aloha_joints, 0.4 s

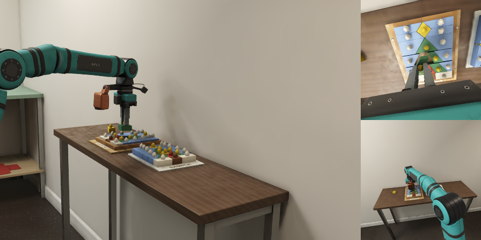R joints -34 19 78 0 83 -163, 713 437 92, 0 0 -100, 29 -96 0, 14. Camera 312 -1240 437, 35 92 -19, 93 -36 3
[-0.590, 0.324, 1.363, 0.001, 1.454, -2.848, 0.12]

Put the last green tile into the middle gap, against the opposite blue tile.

[-0.590, 0.322, 1.408, 0.002, 1.400, -2.857, 0.06]
